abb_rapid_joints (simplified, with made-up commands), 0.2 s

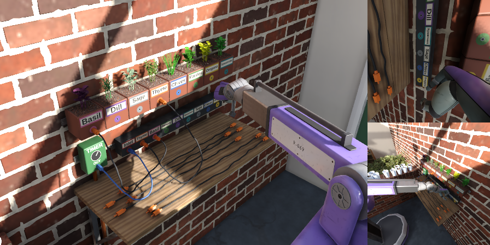R joints 27 84 145 -19 -28 -45, 730 -414 162, 10 -78 -61, 98 18 -6, 7, tips 15 29 122, 15 66 123, 6 36 87, -9 31 78, -18 32 70. Torso joints 709. Base. Camera -41 696 878, 58 -62 -53, -73 -68 0
MoveAbsJ [27.4,84.0,145.1,-18.9,-27.5,-45.4], v10, fine, tool0;
g_MoveTo 6.8;
Set_thumb [14.8,29.3,121.6];
Set_index [15.2,66.0,122.7];
Set_middle [6.3,36.3,86.7];
Set_ring [-8.6,31.2,78.3];
Set_little [-18.3,32.3,70.4];
Set_torso [709.2];
Set_base [0.0,0.0,0.0];

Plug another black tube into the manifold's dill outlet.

MoveAbsJ [27.6,79.4,179.7,-40.3,-26.1,-21.6], v800, fine, tool0;
g_MoveTo 7.2;
Set_thumb [15.0,28.9,121.7];
Set_index [14.7,66.6,122.9];
Set_middle [6.3,36.0,86.5];
Set_ring [-8.6,31.1,77.7];
Set_little [-18.0,32.6,71.1];
